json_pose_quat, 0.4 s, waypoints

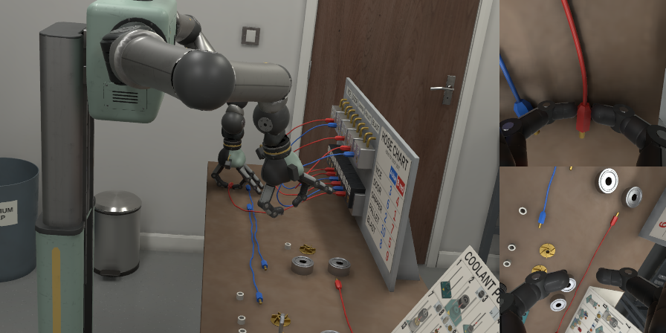R 432 -251 240, 28 14 -95, 82 49 31, 26, tips 0 -23 129, 23 101 131, 0 21 130, -23 103 129. L 327 443 0, 5 1 -100, -97 23 -4, 12, tips 0 17 128, 23 -103 129, 0 -13 131, -23 -103 129. Base. Camera 243 -1570 818, 7 94 -34, 100 -4 9
{"right": {"position": [0.432, -0.251, 0.240], "rotation": [0.085, 0.489, 0.858, 0.133], "gripper": 0.026, "thumb": [0.000, -0.023, 0.129], "index": [0.023, 0.101, 0.131], "middle": [0.000, 0.021, 0.130], "ring": [-0.023, 0.103, 0.129]}, "left": {"position": [0.327, 0.443, 0.000], "rotation": [0.022, -0.619, 0.785, -0.009], "gripper": 0.012, "thumb": [0.000, 0.017, 0.128], "index": [0.023, -0.103, 0.129], "middle": [0.000, -0.013, 0.131], "ring": [-0.023, -0.103, 0.129]}, "base": [0.000, 0.000, 0.000]}

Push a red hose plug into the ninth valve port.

{"right": {"position": [0.433, -0.250, 0.241], "index": [0.023, 0.103, 0.129], "middle": [0.000, 0.020, 0.130]}, "left": {"position": [0.327, 0.443, -0.003], "rotation": [0.022, -0.618, 0.786, -0.010], "gripper": 0.000, "thumb": [0.000, 0.001, 0.118], "index": [0.023, -0.094, 0.136], "middle": [0.000, 0.012, 0.113], "ring": [-0.023, -0.094, 0.136]}}
